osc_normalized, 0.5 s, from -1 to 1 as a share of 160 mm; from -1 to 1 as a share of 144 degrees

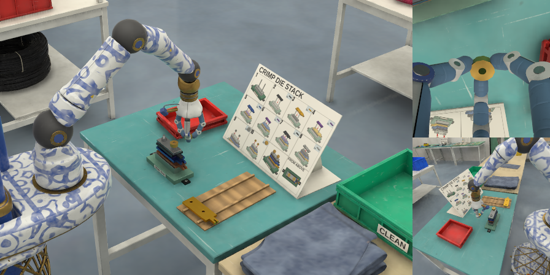R 555 30 80, 0 0 -100, 71 70 0, 21, tips 0 -19 145, 19 9 146, -13 7 144. Base. Camera -522 -1468 1279, 51 66 -55, 80 -60 1

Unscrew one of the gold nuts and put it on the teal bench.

[0.055, 0.006, -0.310, 0.000, -0.001, -0.263, 0.92, 0.000, 0.000, 0.000, -0.006, 0.007, 0.000, 0.000, 0.000, 0.000, 0.000, 0.000, 0.000]
